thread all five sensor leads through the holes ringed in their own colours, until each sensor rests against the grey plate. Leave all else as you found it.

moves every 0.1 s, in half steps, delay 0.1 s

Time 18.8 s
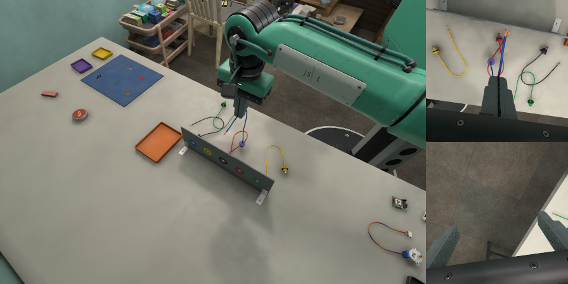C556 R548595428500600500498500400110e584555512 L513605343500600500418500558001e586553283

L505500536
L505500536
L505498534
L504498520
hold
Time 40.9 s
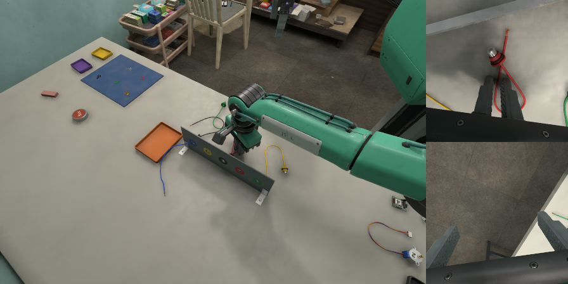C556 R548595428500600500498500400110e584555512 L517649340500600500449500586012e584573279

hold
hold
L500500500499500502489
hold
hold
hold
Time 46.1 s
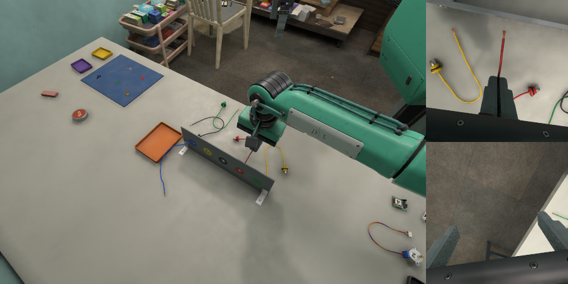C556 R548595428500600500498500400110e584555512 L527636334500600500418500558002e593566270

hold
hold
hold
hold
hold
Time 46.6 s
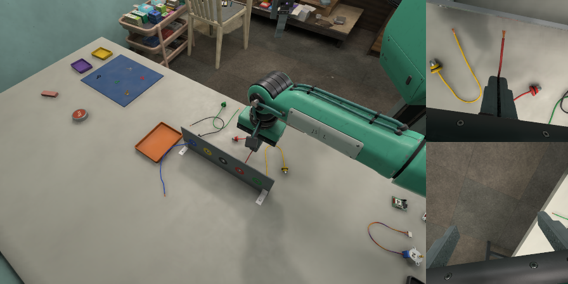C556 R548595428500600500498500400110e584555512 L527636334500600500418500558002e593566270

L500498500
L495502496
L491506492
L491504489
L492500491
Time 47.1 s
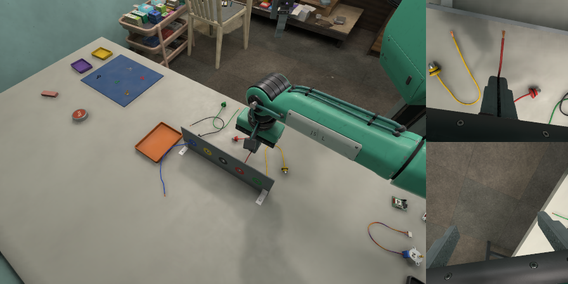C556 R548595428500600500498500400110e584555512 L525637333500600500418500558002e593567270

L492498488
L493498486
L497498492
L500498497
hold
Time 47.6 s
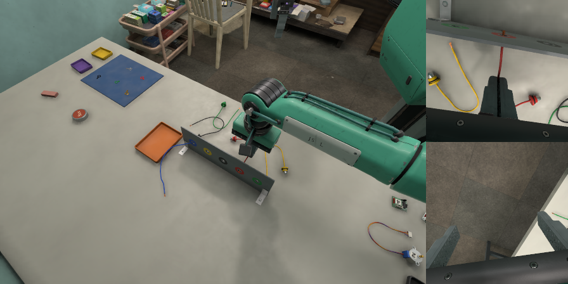C556 R548595428500600500498500400110e584555512 L523637330500600500418500558002e593567270

hold
hold
hold
L492490482
L482482463
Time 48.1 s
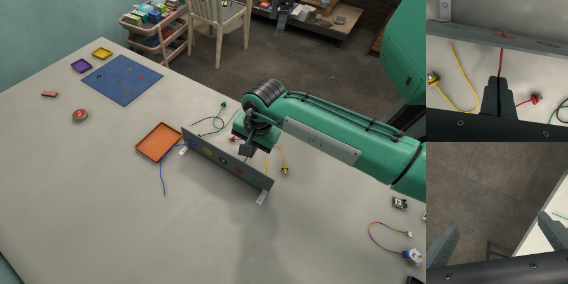C556 R548595428500600500498500400110e584555512 L522636329500600500419500558002e593567269

L480476462
L487476473499498502500
L492486485
L495500490
L494516489
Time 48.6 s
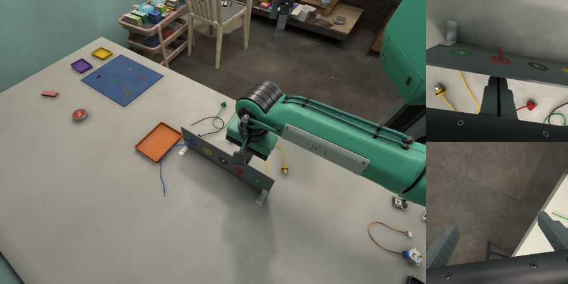C556 R548595428500600500498500400110e584555512 L518633322500600500418500557002e594567268

L493522486e493508505
L497514492e496500505
L500502497
hold
hold
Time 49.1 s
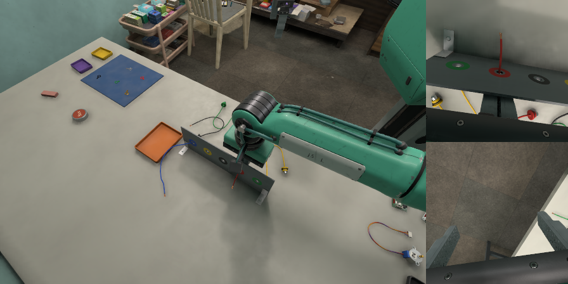C556 R548595428500600500498500400110e584555512 L517636320500600500418500557002e594567268

hold
L502498501500500500520
hold
hold
hold
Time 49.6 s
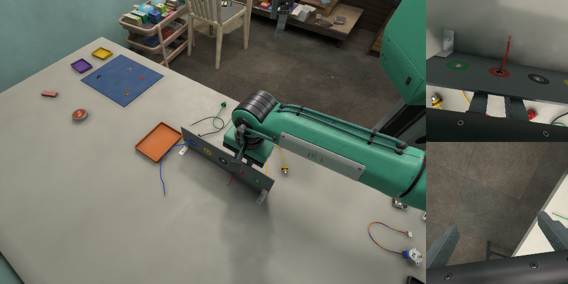C556 R548595428500600500498500400110e584555512 L517636320500600500418500557022e594567268

L503492503
L505474504
L505452504
L506434505
L503432503
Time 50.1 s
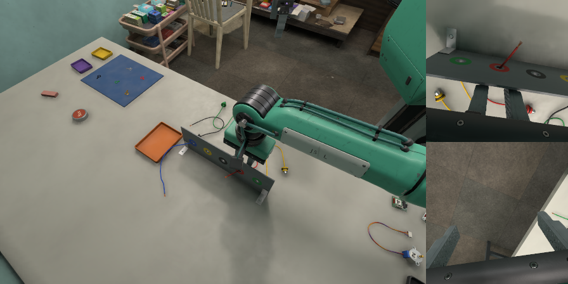C556 R548595428500600500498500400110e584555512 L518628320500600500418500557022e595564268

L495448490
L486470477
L479488466e495494506
L478496468
L489498482
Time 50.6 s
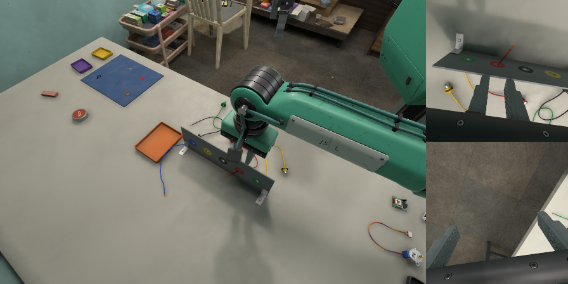C556 R548595427500600500498500400110e584555512 L513620314500600500418500557022e595562269

hold
L503498500
hold
hold
hold
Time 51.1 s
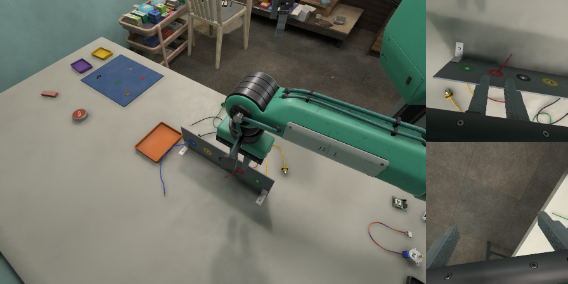C556 R548595428500600500498500400110e584555512 L513621313500600500418500557022e595562269

hold
hold
L500518503500502500506
L497542503
L497560503
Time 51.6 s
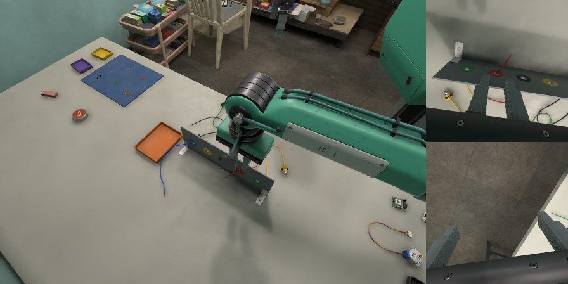C556 R548594428500600500498500400110e584555512 L513623314500600500418500558028e594564269

L499562504
L502556504e489522506
L503546503e492512506
L503526503e492510506
hold
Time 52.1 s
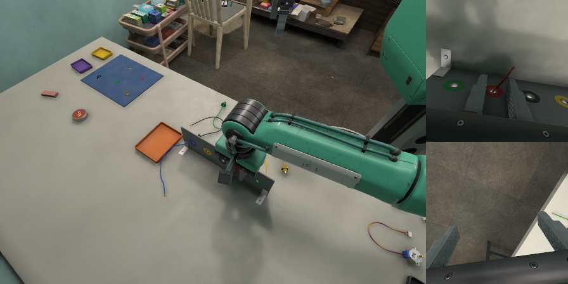C556 R548595428500600500498500400110e584555512 L512638314500600500418500558028e593569269

hold
hold
hold
L503498500500500500472
hold
hold
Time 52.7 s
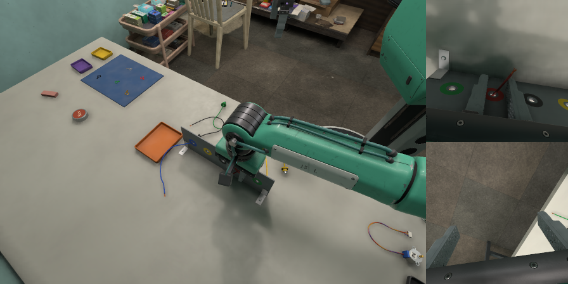C556 R548595428500600500498500400110e584555512 L512639314500600500419500558001e593569269

hold
L500498500
L490498484
L480500465
L469504444
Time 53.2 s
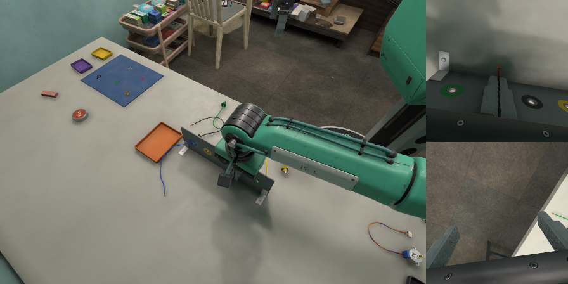C556 R548595428500600500498500400110e584555512 L511639312500600500419500558001e593570269

L457506431
L449508421499500502500e479512521
L445510420499500504500e475514526
L445510420496500510500e480514523
L446508422494500516500
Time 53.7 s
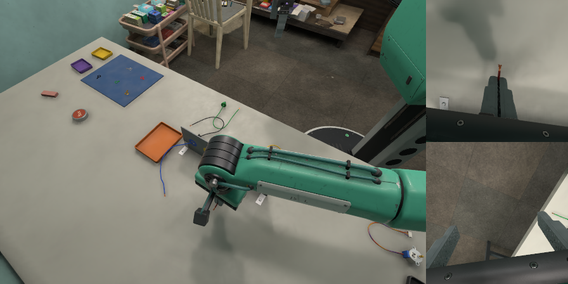C556 R548595428500600500498500400110e584555512 L498642292499600500418499558001e589573273

L451506428493500515500
L456508435494498513500
L462506446
L472504459
L484500478
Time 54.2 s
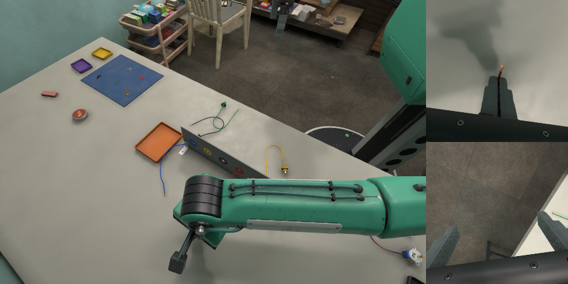C556 R548595427500600500498500400110e584555512 L485644273489599496418493557001e584578279

hold
hold
hold
hold
hold
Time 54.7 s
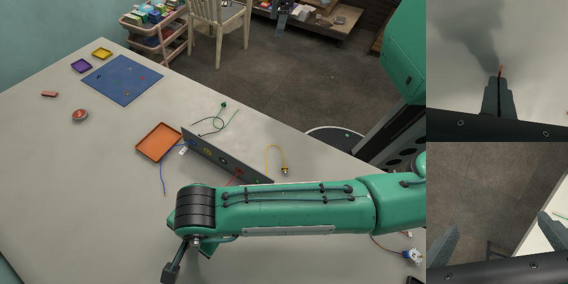C556 R548595427500600500498500400110e584555512 L484644273489599496418493557001e583578280

hold
hold
L503496503
hold
L503496503
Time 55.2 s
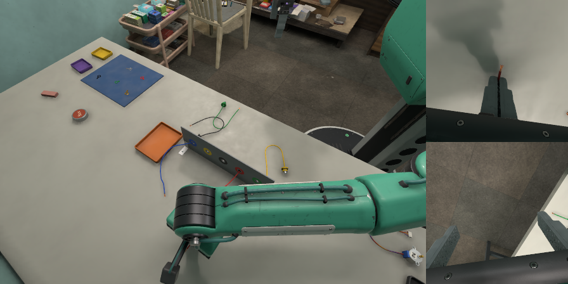C556 R548595427500600500498500400110e584555512 L484644273489599496418493557001e583578280

hold
hold
L501498498
L498498496
L497498495
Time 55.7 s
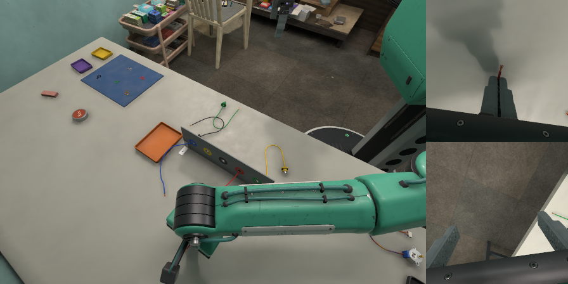C556 R548595427500600500498500400110e584555512 L484644272489599496418493557001e583578281

L497498495
L505496504
L506496505
hold
hold
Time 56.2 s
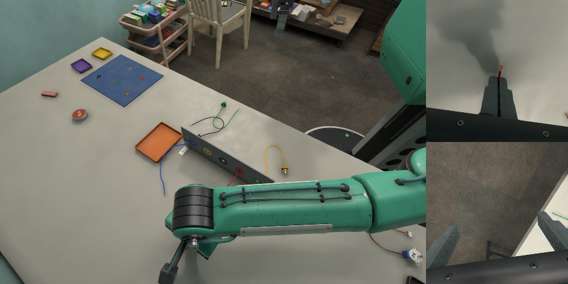C556 R548595428500600500498500400110e584555512 L483644272489599496418493557001e582579281

hold
hold
hold
hold
hold
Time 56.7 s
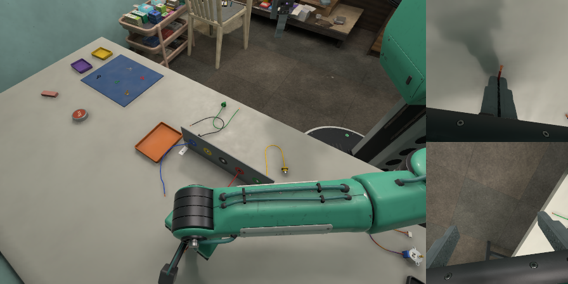C556 R548595427500600500498500400110e584555512 L483644272489599496418493557001e582579281

hold
L504496501499502502535
hold
L503496503500500500500
L502498504
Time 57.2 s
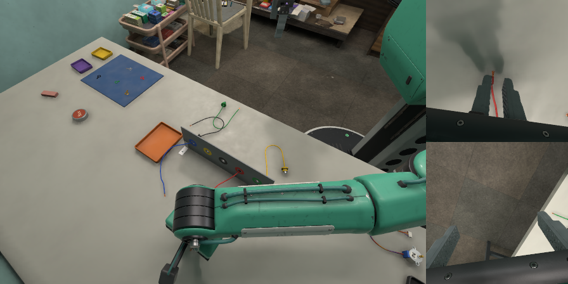C556 R548595427500600500498500400110e584555512 L484644272488599496419493558036e583578281

L503492505
L511470509
L523448522500496500500
L544438544503488497500
L564438561505480494500
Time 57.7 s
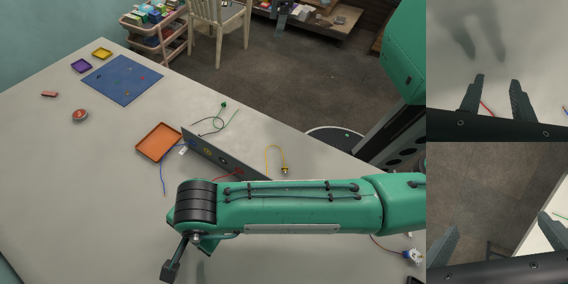C556 R548595427500600500498500400110e584555512 L486638275489599496417493556036e587573275

L574442570507476492500e538460462
L579448574505474491500e536466468
L580450575505474491500e531472474
L581452578505474491500
L584458581505472491500
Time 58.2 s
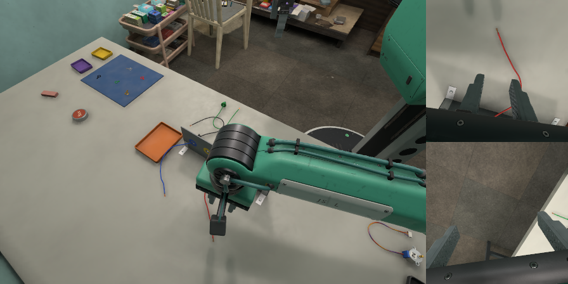C556 R548595428500600500498500400110e584555512 L508623295496600498406497534036e598565265

L585470582504472493500
L587484583502472494500
L584498583503474497500e515494489
L578522575501476498500e508498494
L565546562501478498500e505508494
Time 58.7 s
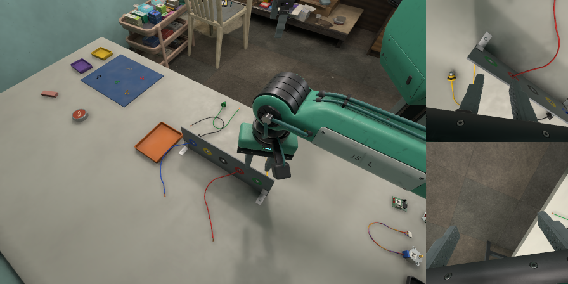C556 R548594428500600500498500400110e584555512 L529621316499600499401499510036e604563260

L547572546501484498500
L531582532501490498500
L523576522501494498500
L517554517501496498500
L511526509
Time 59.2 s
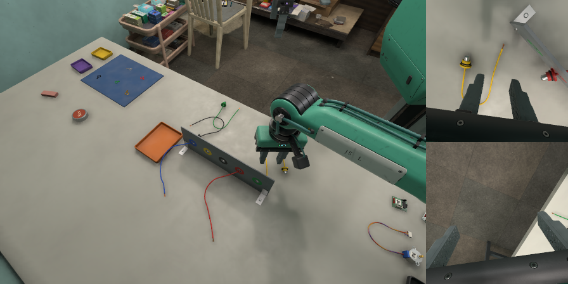C556 R548595427500600500498500400110e584555512 L538639324500600499400500500036e603569260

hold
hold
L502498501
hold
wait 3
L502512510499502502475
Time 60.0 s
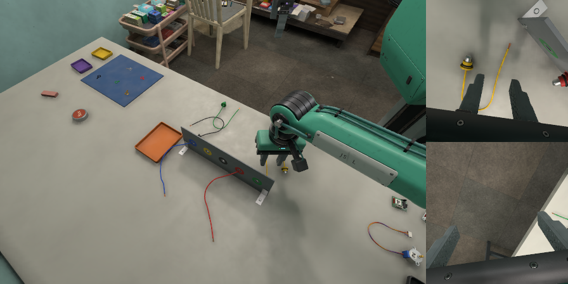C556 R548595428500600500498500400110e584555512 L538640325500600500400500500036e603569260

L500526518500506500500e484502512
L500532521500508500500
L500530518500508500500
L502526513
L502516504
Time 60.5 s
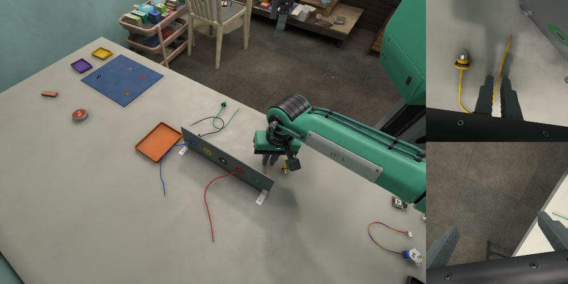C556 R548595428500600500498500400110e584555512 L538647329500600500400500506011e600571263

L503508500
hold
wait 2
L503502500500500500489
hold
hold
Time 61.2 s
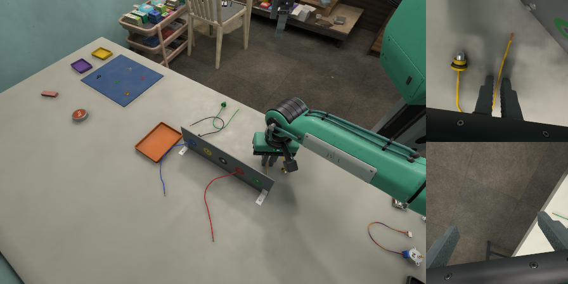C556 R548595428500600500498500400110e584555512 L538649329500600500400500506003e600572263

hold
L500488500
L499466502499502502500
L498434509500508503500
L493404520500518500500e492464512
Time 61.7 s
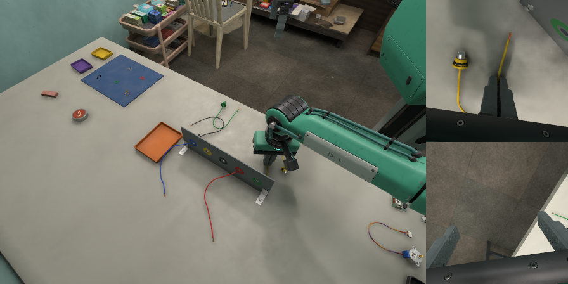C556 R547595427500600500498500400110e584555512 L537644329500600499400500507002e600570262

L482390524500528500500e483456522
L466390521500534500500e477456530
L448402511498538499500
L428420498500542500500
L413442493499540502500
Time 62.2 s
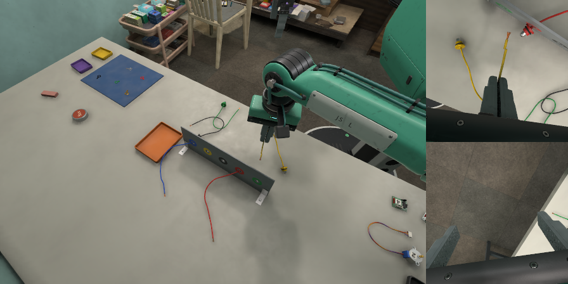C556 R548595428500600500498500400110e584555512 L525616333500600500408500539002e594560270

L402458497499534502500
L413480512499526502500e448494566
L440502527499516502500
L473526546500508503500
L506548566
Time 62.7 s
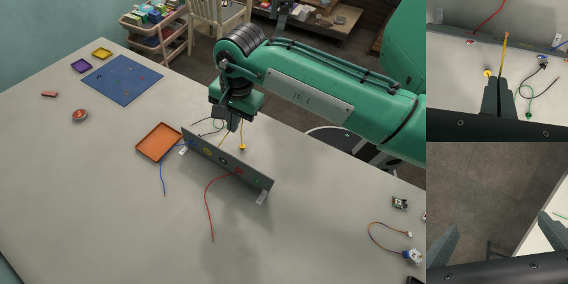C556 R547595428500600500498500400110e584555512 L507612336500600500418500557002e583559284

L515570566e476526527
L502588549e474534530
L489586531500500500500
L487572515
L490544505
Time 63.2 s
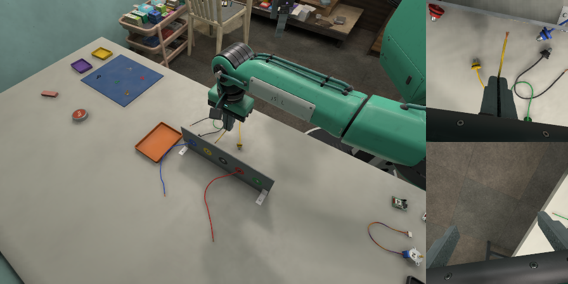C556 R548595428500600500498500400110e584555512 L507632349500600500419500558002e578568290

L497518500
hold
hold
hold
hold
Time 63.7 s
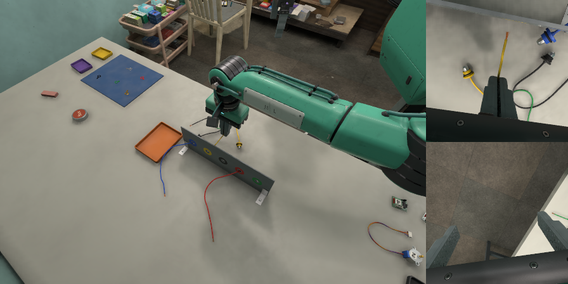C556 R548595428500600500498500400110e584555512 L506636349500600500418500558002e578569290

hold
hold
hold
hold
hold
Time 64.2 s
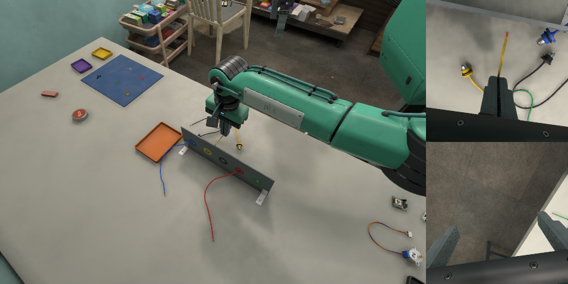C556 R548595428500600500498500400110e584555512 L505636349500600500418500558002e578569290

hold
hold
L494500498
L487504497
L488502492
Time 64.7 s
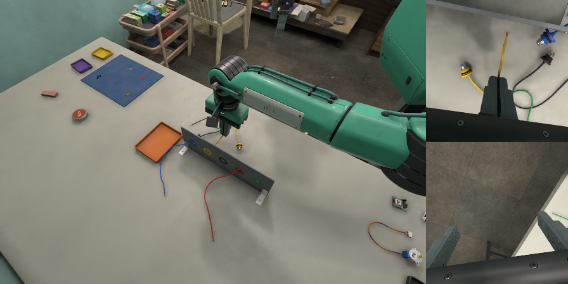C556 R548595428500600500498500400110e584555512 L504637348500600500418500558002e577570291

L492500491
L492498485
L492498485
hold
hold
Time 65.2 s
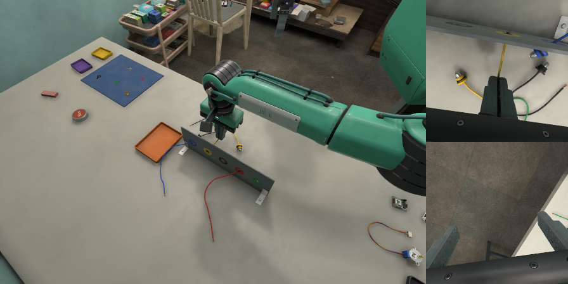C556 R548595428500600500498500400110e584555512 L501637345500600500418500558002e577570291

hold
hold
hold
L487490481
L475482465
